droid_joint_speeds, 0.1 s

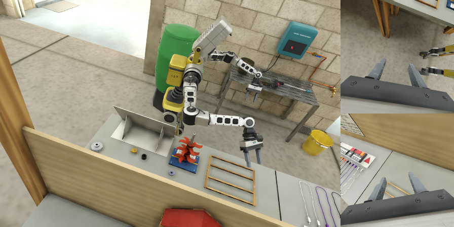R joints 105 88 -95 92 -130 77 63, 448 -643 366, 40 -61 -68, -84 -55 0, 60. L joints 87 32 -97 59 -59 70 -70, 576 146 219, 0 -50 -86, -100 0 0, 60. Torso joints 469. Base. Camera -5 -1349 1169, -2 75 -66, 97 18 18

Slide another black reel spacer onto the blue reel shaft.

[-0.02, -0.04, -0.02, -0.06, 0.01, -0.03, 0.00, 0.45, -0.02, -0.06, 0.00, -0.10, 0.01, 0.03, -0.03, 0.45, 0.000, -0.269, 0.004, 0.05]
